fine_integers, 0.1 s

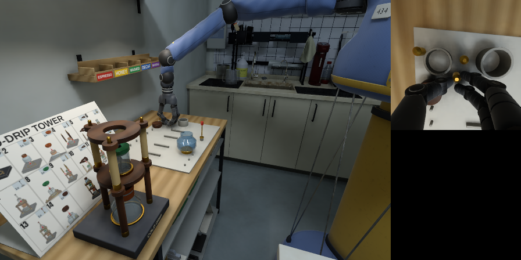R 762 -633 34, 1 0 -100, -85 53 -1, 6, tips 0 -16 176, 15 18 178, -15 7 176. Base. Camera 873 518 492, -21 -89 -40, -97 23 1
76233,-63276,3423,-15246,27387,-77,588,0,-1598,17599,1517,1763,17828,-1517,719,17621,0,0,0

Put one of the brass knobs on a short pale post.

76245,-63268,3830,-15247,27388,-78,0,0,-1182,17446,1517,1240,17632,-1517,693,17607,3,3,-1
